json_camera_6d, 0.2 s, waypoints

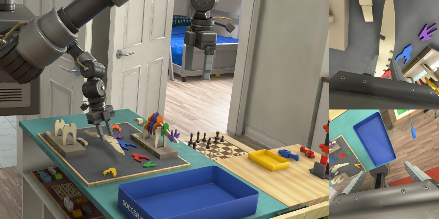R 95 -114 1419, -9 95 30, 37 31 -87, 110. L -244 112 2035, 22 94 26, 72 -34 61, 34. Camera 1577, 9 -95 -30
{"right": {"position": [0.095, -0.114, 1.419], "rotation": [0.923, -0.037, 0.383, 0.374, 0.314, -0.873], "gripper": 0.110}, "left": {"position": [-0.244, 0.112, 2.035], "rotation": [-0.656, -0.054, 0.753, 0.722, -0.336, 0.605], "gripper": 0.034}}

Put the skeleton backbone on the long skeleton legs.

{"right": {"position": [0.093, -0.115, 1.419], "rotation": [0.923, -0.038, 0.382, 0.374, 0.313, -0.873], "gripper": 0.110}, "left": {"position": [-0.278, 0.074, 2.039], "rotation": [-0.595, -0.020, 0.803, 0.675, -0.555, 0.487], "gripper": 0.023}}
